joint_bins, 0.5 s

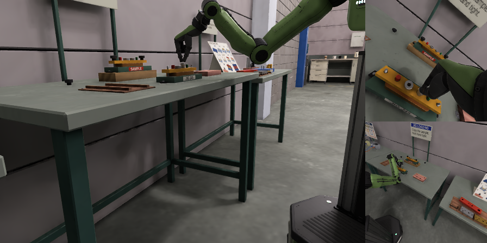R joints 35 33 95 -101 41, 577 -442 948, 5 -7 -100, 60 -80 8, 0, tips 15 40 124, 17 51 126, 6 44 68, -10 41 61. Torso joints 648. Base. Camera 1004 548 944, -38 -89 -24, -92 40 -2

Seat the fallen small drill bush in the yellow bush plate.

125 128 126 133 130 0 129 134 126 129 122 125 128 128 126 128 129 126 128 128 128 128
